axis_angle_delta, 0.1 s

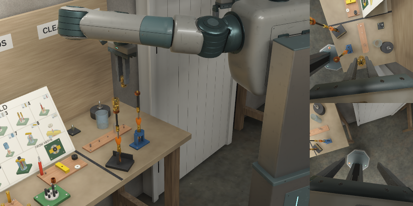R 361 -28 456, 0 0 -100, 0 -100 0, 128. L 498 398 277, 1 0 -100, 94 35 1, 30. Base. Camera -1003 885 1032, 81 -34 -48, -40 -92 -2

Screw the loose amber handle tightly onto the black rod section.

right position: 0.0 0.0 0.0
left position: -6.3 -1.6 3.5; rotation: 0.00 0.05 -1.00 11.7; gripper: 0.0
base: 0.0 0.0 0.0
